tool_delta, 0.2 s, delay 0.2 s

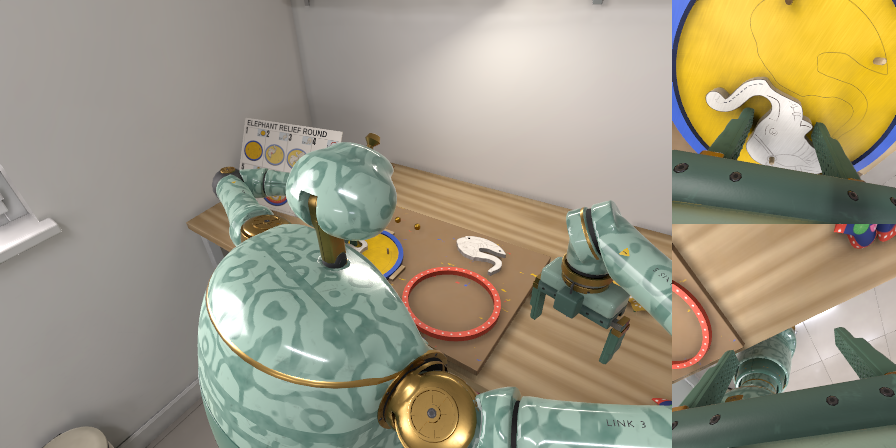R 312 601 463, 0 100 0, 57 0 -82, 110. L -63 761 928, -1 100 0, -34 0 -94, 67. Base. Camera 1597, -8 58 81, 99 13 0

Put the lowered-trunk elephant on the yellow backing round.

R500500500 L503499474500500500495 B500500500
